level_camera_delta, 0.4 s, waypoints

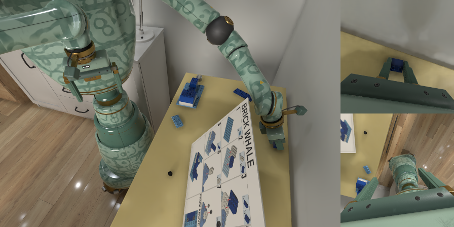R -236 374 436, 0 100 0, -97 0 -26, 110. L 357 628 402, 43 90 -10, -23 0 -97, 31. Base. Camera 646, -5 74 67, 100 7 0

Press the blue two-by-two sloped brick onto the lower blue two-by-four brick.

R500500500 L499488500500499500490 B500500500
